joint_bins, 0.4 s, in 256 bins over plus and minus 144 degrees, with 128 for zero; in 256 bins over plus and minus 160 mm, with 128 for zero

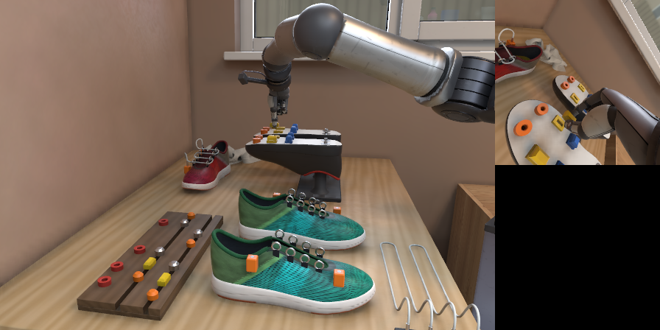R joints 116 33 -96 95 55 -45 24, 38 -651 193, 0 0 -100, -81 -58 0, 2, tips 13 29 104, 14 50 105, 6 38 53, -9 36 46. Torso joints 743. Base. Camera 855 112 382, -66 -70 -27, -73 68 0

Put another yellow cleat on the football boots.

127 128 129 128 128 128 130 0 128 128 128 128 128 128 128 128 128 128 128 128 128 128 128 128
